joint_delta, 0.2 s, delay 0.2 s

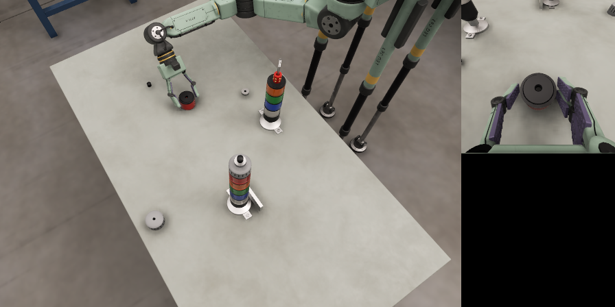R joints 72 73 -80 74 -64 93 -87, 729 -174 33, 0 71 -70, 100 0 0, 69. Torso joints 614. Base. Camera 1010 578 1117, -24 -38 -89, -84 55 -1

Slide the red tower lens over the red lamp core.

R501502502503502501504485 B500500500
